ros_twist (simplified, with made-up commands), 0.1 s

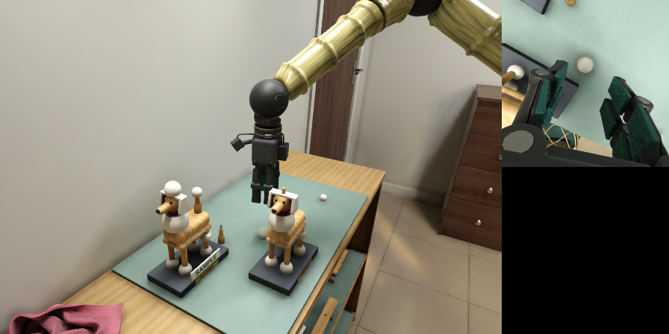R 812 -237 148, 0 0 -100, -23 -97 0, 52. Camera 817 497 549, 4 -91 -42, -100 -5 2

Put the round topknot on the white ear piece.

twist: {linear: {x: 0.002, y: -0.003, z: -0.156}, angular: {x: 0.00, y: 0.00, z: 0.00}}
gripper: {position: 0.052}
